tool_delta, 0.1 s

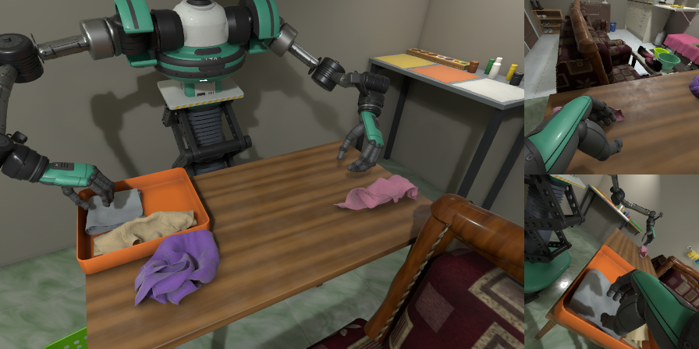R -396 484 594, 16 99 7, 89 -17 42, 31, tips 15 23 124, 21 69 125, 4 69 125, -13 69 122, -28 71 109. L 226 440 710, -57 81 -16, -45 -15 88, 32, tips 15 -23 124, 21 -70 126, 4 -70 125, -13 -70 122, -28 -73 109. Base. Camera 541, 0 56 83, 100 -1 0

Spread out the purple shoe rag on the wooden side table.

R495507477503499509501t500500500i500500500m500500500r500500500l500501500 L500500500500500500501t500500500i500500500m500500500r500500500l500500500
